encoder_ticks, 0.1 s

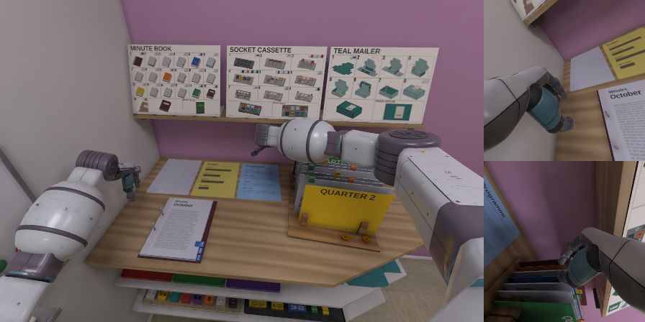R joints 85 50 -90 70 19 -81 50, 815 -640 209, -21 -70 -68, 87 -45 19, 14, tips 21 41 153, 34 75 154, 9 75 154. L joints 60 14 -37 72 25 -69 19, 896 64 157, 6 -2 -100, -98 20 -6, 52, tips 21 -22 153, 30 -94 154, 6 -95 154. Torso joints 556. Base. Head -26 34. Camera 125 -39 735, 75 -36 -56, -44 -90 0
3017,2621,1023,2840,2268,1124,2613,14,21,41,153,34,75,154,9,75,154,2726,2209,1629,2869,2334,1263,2267,52,21,-22,153,30,-94,154,6,-95,154,556,0,0,2048,1753,2434

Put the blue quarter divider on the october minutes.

3014,2633,1025,2851,2267,1126,2614,18,21,39,153,34,77,154,9,77,154,2726,2209,1629,2869,2334,1263,2268,52,21,-22,153,30,-94,154,6,-94,154,556,0,0,2048,1754,2435
